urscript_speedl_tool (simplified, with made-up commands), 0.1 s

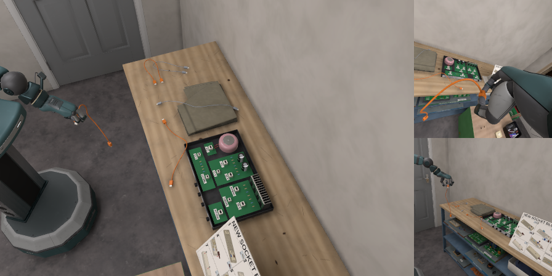R -470 982 726, 15 98 9, 93 -11 -34, 5, tips 16 33 106, 18 60 107, 7 45 63. Base. Camera 1410, 0 83 55, 100 0 0

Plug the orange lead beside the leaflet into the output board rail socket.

speedl(in_tool([0.000, 0.000, 0.000, 0.00, 0.00, 0.00]), a=5)
rq_move(255)
set_thumb([0.000, 0.000, 0.000])
set_index([0.000, 0.000, 0.000])
set_middle([0.000, 0.000, 0.000])
set_base([-0.113, 0.000, 0.06])
